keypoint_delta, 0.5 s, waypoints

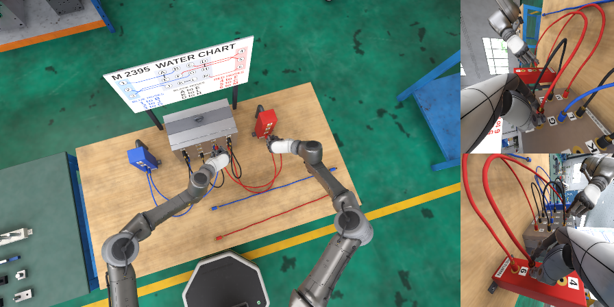R 202 1228 384, -22 66 72, -96 0 -29, 0, tips 17 39 134, 30 61 136, 7 49 67, -11 47 60. L -50 1168 306, -22 66 72, -96 0 -29, 2, tips 17 -38 134, 17 -64 136, 7 -49 66, -11 -47 59. Base. Camera 1350, 1 97 24, 100 -1 0

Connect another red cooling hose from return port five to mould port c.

R498500500496500498504500501t508522491i492478490m500499500r500500500 L497501499504500501495500499t507479492i504523491m500500501r500500501 B500500500
